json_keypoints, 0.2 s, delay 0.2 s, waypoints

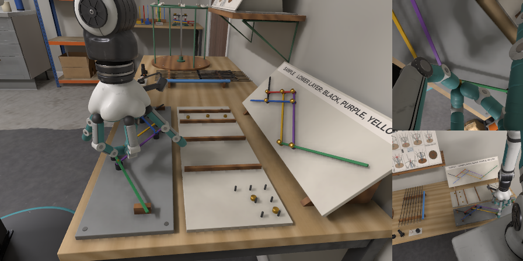R 420 -187 50, 1 0 -100, -40 -92 0, 5, tips 0 -10 132, 106 -35 135, 7 9 132, -7 8 133, -101 -33 138. Camera 425 -589 320, 29 82 -49, 95 -31 4
{"arm": {"points": [419.4, -187.2, 169.5, 425.4, -175.8, 49.6, 415.3, -199.2, 49.5], "thumb": [0.0, -10.4, 132.1], "index": [106.1, -34.8, 135.2], "middle": [7.2, 8.6, 132.3], "ring": [-6.6, 8.2, 132.5], "little": [-101.4, -32.9, 138.5]}}

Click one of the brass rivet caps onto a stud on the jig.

{"arm": {"points": [399.5, -175.6, 167.5, 404.7, -166.0, 47.5, 393.9, -185.3, 47.6], "thumb": [0.0, -9.4, 131.8], "index": [106.0, -34.9, 135.4], "middle": [5.1, 7.2, 130.6], "ring": [-4.8, 6.9, 130.9], "little": [-101.3, -32.9, 138.6]}}
